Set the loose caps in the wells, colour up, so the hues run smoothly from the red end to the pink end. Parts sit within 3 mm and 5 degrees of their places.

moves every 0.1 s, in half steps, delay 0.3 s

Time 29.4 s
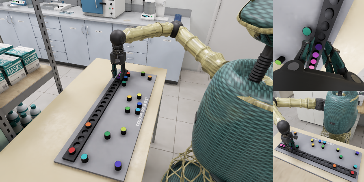C537 R477641476499600500403499523035e570591554

R509500396e442482461
R510500394e439482456
R510500394e438482452
R510500394500500498500e435484447
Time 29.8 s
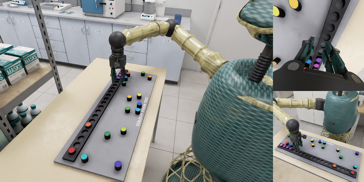C537 R479638457499600500403499523036e560588548

R510502392e433486443
R510502394
R510500394
R510500394
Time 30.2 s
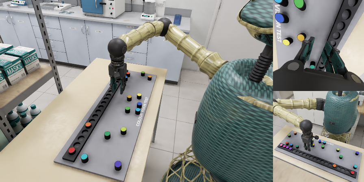C537 R481638434500600501403500523036e546584537

R510502394e440488428
R510502394e441490424
R510500394e444488420
R510500392e446488417
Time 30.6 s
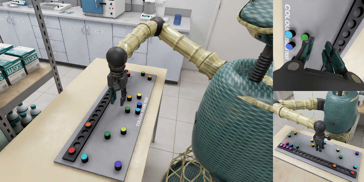C537 R483638411500600501403500523036e532579522

R510502392e449488411
R509502396e455488412
R509500396e458488409
R510500394500500502500e461490405
